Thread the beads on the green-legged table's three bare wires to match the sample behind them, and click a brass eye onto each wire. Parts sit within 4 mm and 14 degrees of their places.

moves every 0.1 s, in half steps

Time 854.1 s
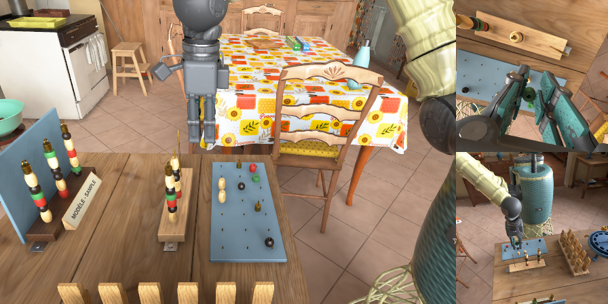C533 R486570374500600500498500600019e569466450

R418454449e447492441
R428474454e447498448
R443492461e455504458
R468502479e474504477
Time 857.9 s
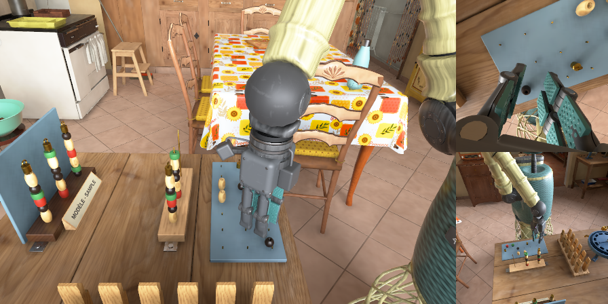C533 R517596340500600501561500579029e567447400

R506504494
hold
hold
R499512498
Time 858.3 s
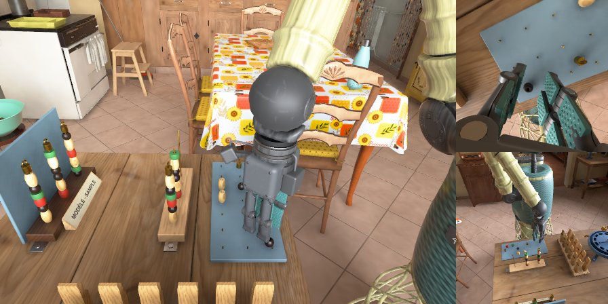C533 R518597339500600500562500578029e567447399

R499524498
R500530500
R500528500e479510488
R502522499e483508493
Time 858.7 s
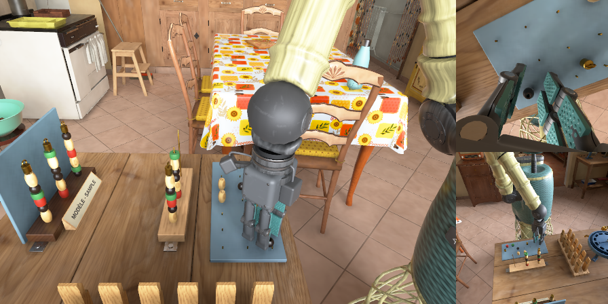C533 R518602339500600500562500578029e562449396

R500514500e489504493
Re496500495
R499500498
R500500500498500501483
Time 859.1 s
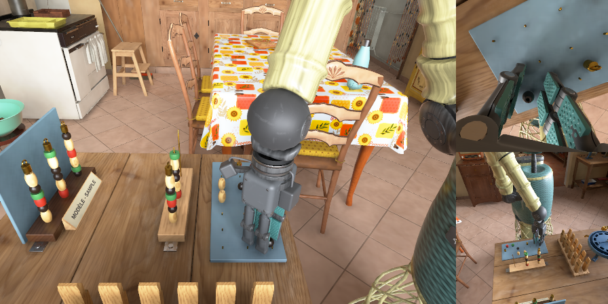C533 R518604339500600500562500578029e561449395

R500500500
R500498500500500500500
R500500500502500499493
R499500498
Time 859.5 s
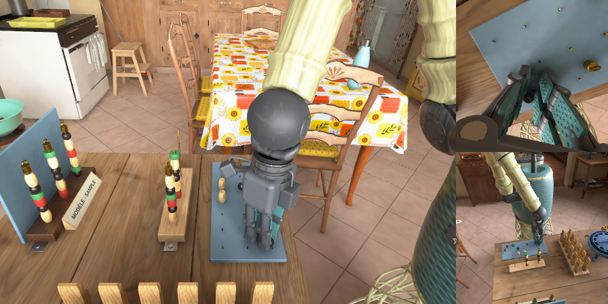C533 R518604339500600500562500578016e561450395

hold
R500500500498500501504
hold
R500500500500500500500
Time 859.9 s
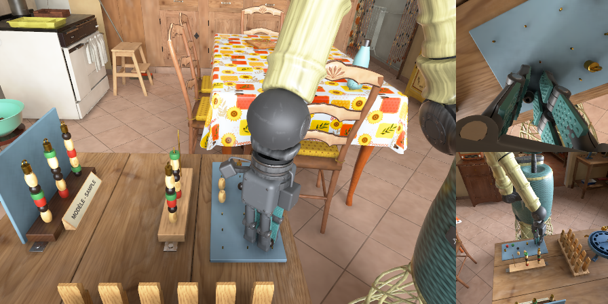C533 R518604339500600499562500578016e561450395

hold
hold
R500474500
R495446504500498500500
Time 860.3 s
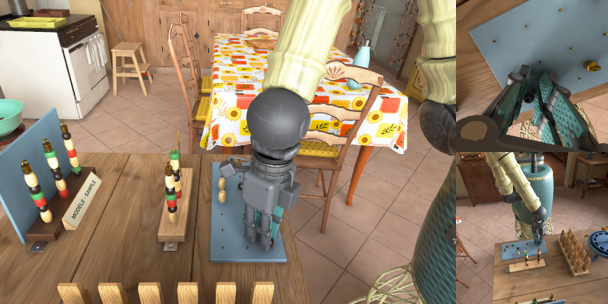C533 R518603339500600500562500578016e562449396

R478428522500490500500
R458428539500482500500e522508596
R441434553500476500500e512520603
R436440556502472499500e507526594
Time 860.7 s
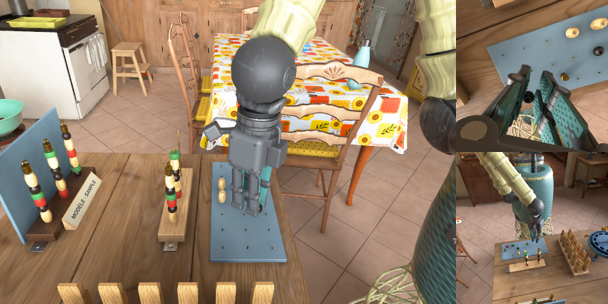C533 R510588347500600499553501585016e568450415

R436442556502470499500e502528584
R434444557502470499500e501528575
R431450560503470501500e497530568
R429454561501470502500
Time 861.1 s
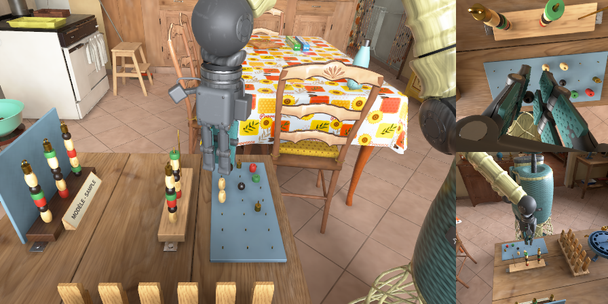C533 R496576359500600500533500595016e568457432

R430458563501470502500
R430462563502472499500
R428468563502472499500e483536545
R430474563503472501500e480538542
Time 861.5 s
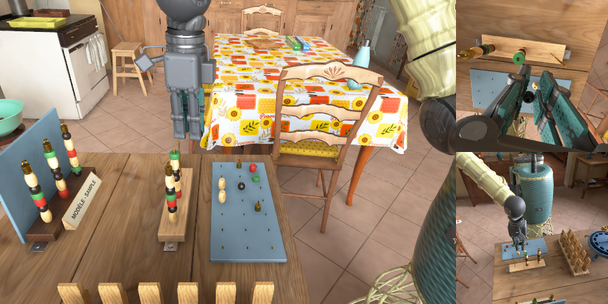C533 R481567373501600500512500599016e566464444

R440488555501476502500
R455498542501482502500
R475500521
R492500507502496499500
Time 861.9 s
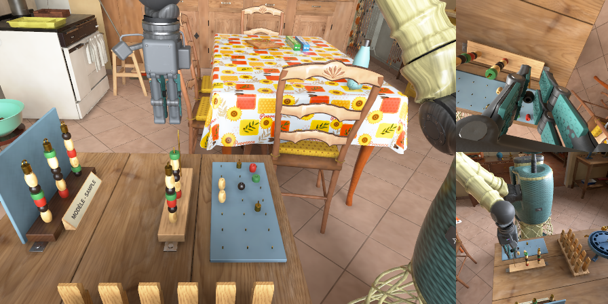C533 R471566382500600499498501600016e563470449

hold
hold
R501514497
R501526497
